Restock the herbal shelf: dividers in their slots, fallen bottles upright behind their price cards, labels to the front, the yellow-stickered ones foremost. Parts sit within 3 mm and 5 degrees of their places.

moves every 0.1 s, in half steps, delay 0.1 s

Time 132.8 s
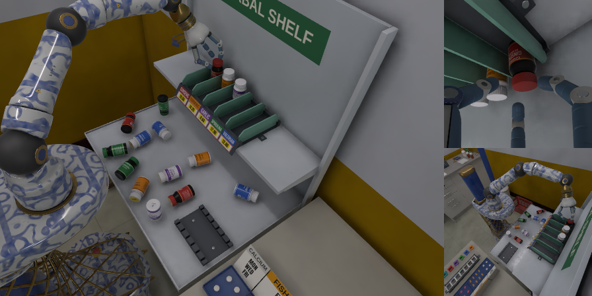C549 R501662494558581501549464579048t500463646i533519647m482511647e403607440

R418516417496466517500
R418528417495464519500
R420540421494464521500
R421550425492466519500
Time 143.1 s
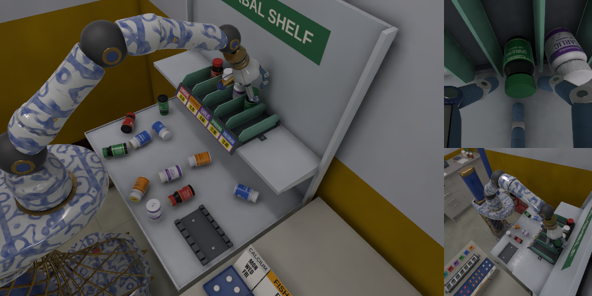C549 R537666457545586524502472596048t500462647i533519647m482511647e442593399

R443480487499508504500
R413488486498514506500
R393498485496518507500
R382508486496522507500
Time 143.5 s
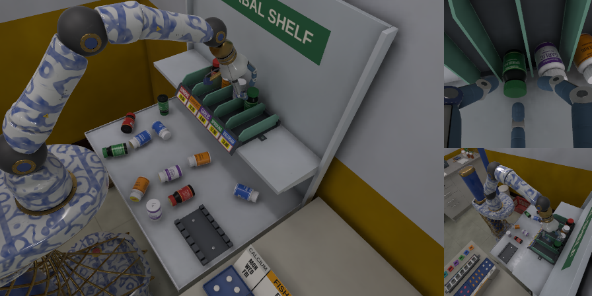C549 R525662454544587521509472596048t500462647i533519647m482511647e432584397

R381520488497526510500
R384530493495528512500
R389542497495530512500
R394554503495534512500
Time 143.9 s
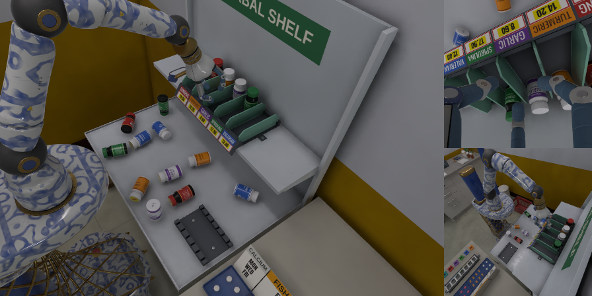C549 R499666452542590512528475593048t500462647i533519647m482511647e416576397

R400562509495536512500
R409572516498538512500
R419580524500540513500
R429586533500542513500
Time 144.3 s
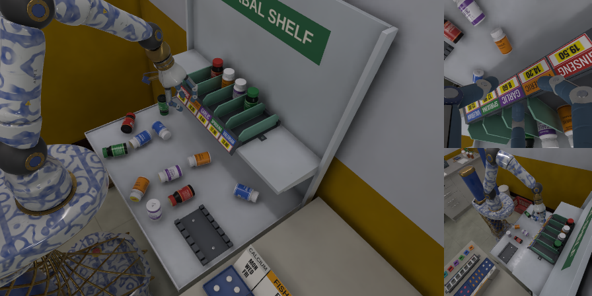C549 R477680453537593500554479582048t500462647i533519647m482511647e408576403

R437590539500544513500
R446590541501544511500
R452594546503544513500
R457594550505544512500
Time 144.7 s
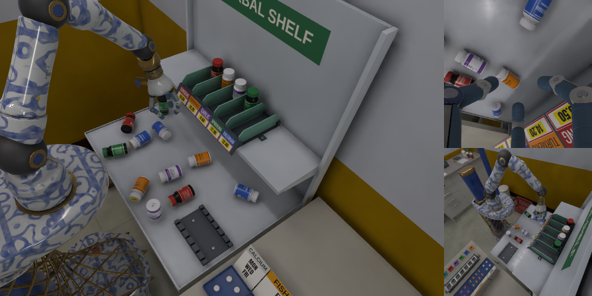C549 R462699461527596489579485559048t500462647i533519647m482511647e409586419

R462590549505542509500
R468580546506538508500
R471568541506532508500
R482546529506522505500
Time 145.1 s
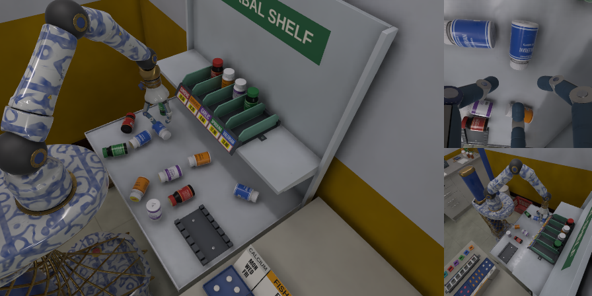C549 R453719472516598485595490530048t500462647i533519647m482511647e411601434

R489528517505514504500
R496512507
hold
hold
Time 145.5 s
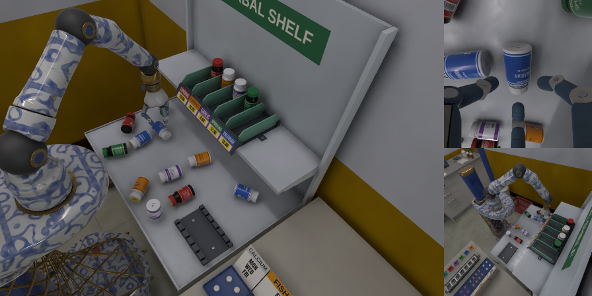C549 R450727477511598486598492518048t500462647i533519647m482511647e412607438

hold
hold
R506504492
R513510485
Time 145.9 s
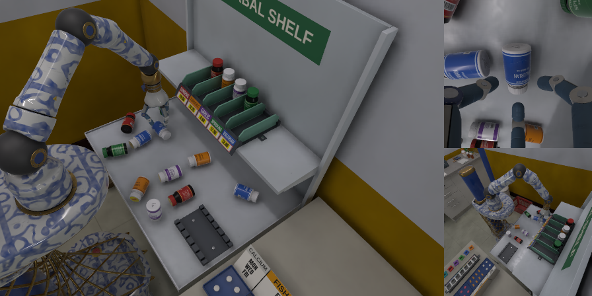C549 R451727477511598486598492518048t500462647i533519647m482511647e413607438

R522522474498498499500
R528532466498496499500
R524540471
R516542480501498498500
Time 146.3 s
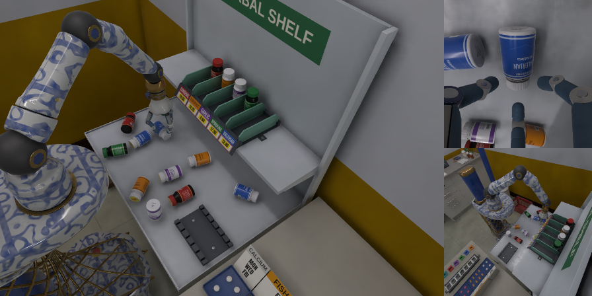C549 R456733471512598486598491520048t500462647i533519647m482511647e416609437

R508538491
R503526497
hold
R500502500
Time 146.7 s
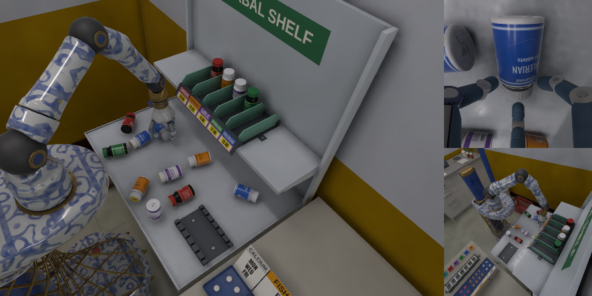C549 R457740469512598486597491521048t500462647i533519647m482511647e418613439

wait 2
R500500500
R500502500500502503500
hold
R500500500500500500500
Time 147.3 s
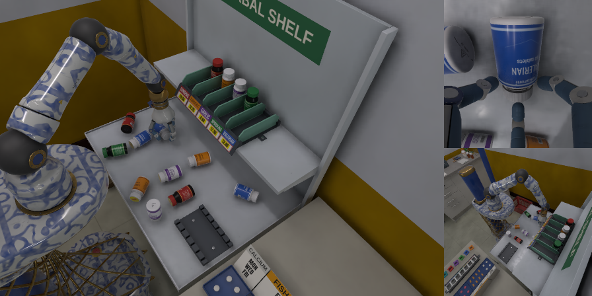C549 R457740469511598486598492520048t500462647i533519647m482511647e419614439

hold
hold
Rt500503501i497498500
hold
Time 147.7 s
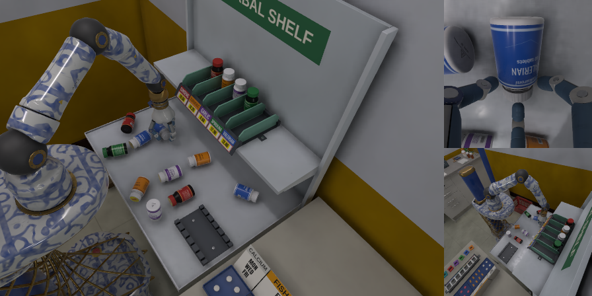C549 R457740469511598486598491520048t500462647i533519647m482511647e419614439

Rt500504500i497498500
Rt500505500i497498500
Rt500505500i497498500
Rt500505500i497498500
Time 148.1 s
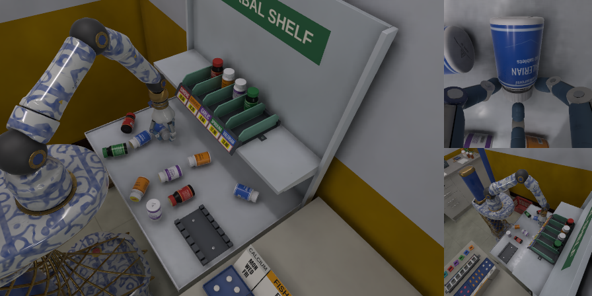C549 R457740469511598486598491520042t500468647i529516647m482511647e419614439

Rt500505499i497498500
Rt500505499i496498500
Rt500506498i496498499
Rt500507498i496497499
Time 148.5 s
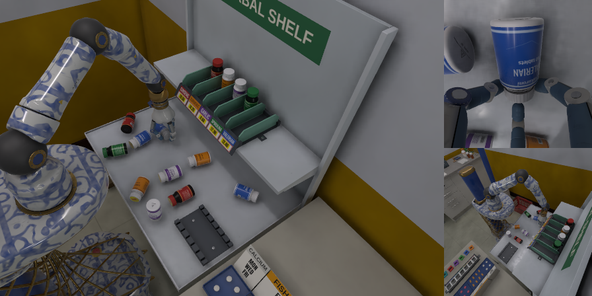C549 R457740469511598486598491520038t500472647i527516648m482511647e419614439

Rt500507498
Rt500506498i497495499
R500498500
R500486500t500503498i497494499
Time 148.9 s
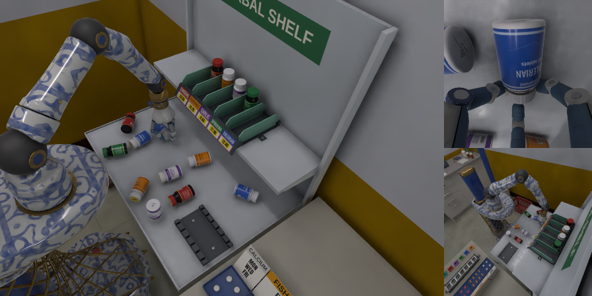C549 R457740469511598486598491520036t500475646i527518648m482511647e419614439

R501470498
R503448490499494494500
R508430481499488486500
R514414467496480479500
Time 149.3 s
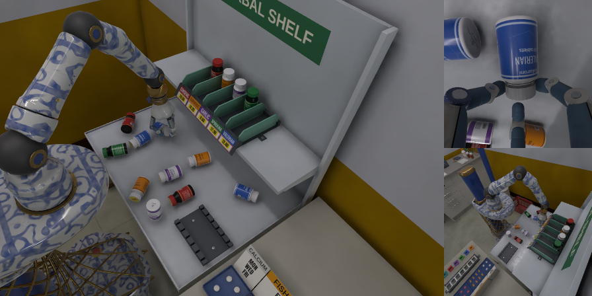C549 R458732467515598486597488523037t500474646i528517648m482511647e417609437

R521402455495472475500
R525396451496468473500
R527394448497464475500
R532398449496460479500
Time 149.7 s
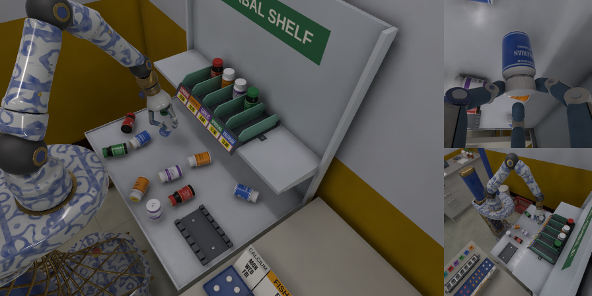C549 R463710458535593491585472544037t500474646i528516648m482511647e405592428

R538400451496460483500
R541400453495458488500
R545400454493456489500
R550402458495454491500
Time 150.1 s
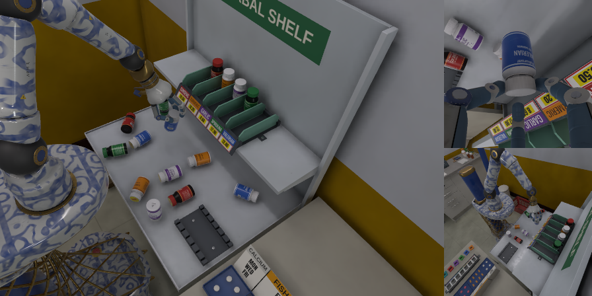C549 R471687447547588502563465569037t500474646i528516648m482511647e399577409

R553406463495454491500
R559410466495454491500
R565410471496452492500
R573418474498450490500
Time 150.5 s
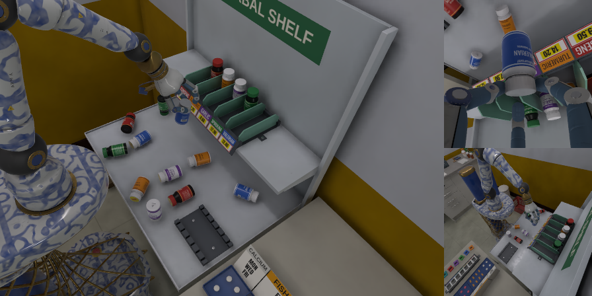C549 R484667439549586516533465588037t500474646i528516648m482511647e400569388

R580424478499448489500
R585432482502448488500
R591444487503448490500
R600460491506446489500
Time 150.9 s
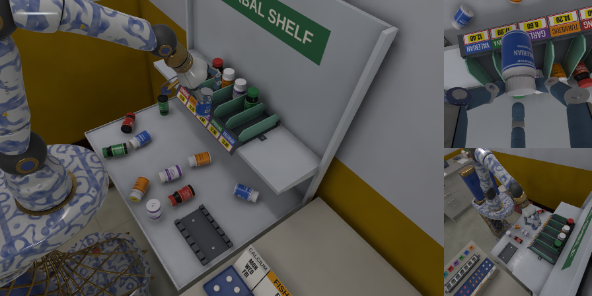C549 R501651435545582535495464593037t500474646i528516648m482511647e404568381

R608474495507444488500
R608494498507446488500
R604510502508448491500
R590522507506458492500
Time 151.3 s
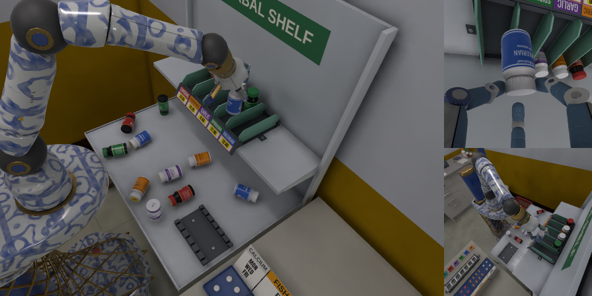C549 R524646434532578554456462581037t500474646i528516648m482511647e424575381

R572526510505470494500
R545522514504484495500
R527518514501494498500
R510508510
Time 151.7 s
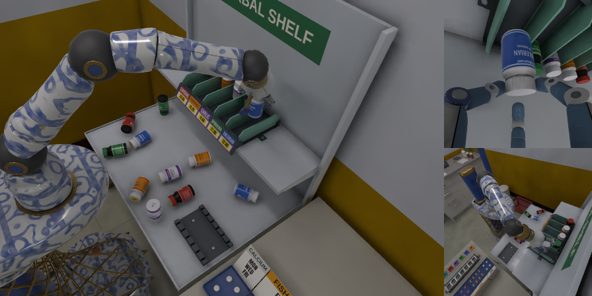C549 R538651437523575562440461570037t500474646i528516648m482511647e444589381

R502502504
hold
hold
R508510506503502500500
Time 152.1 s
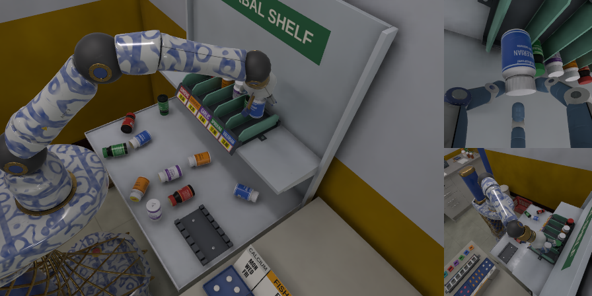C549 R539652438523575562440461570037t500474646i528516648m482511647e446591381

R515520513
R528536520503502500500
R534550528504504498500
R529552524504504498500
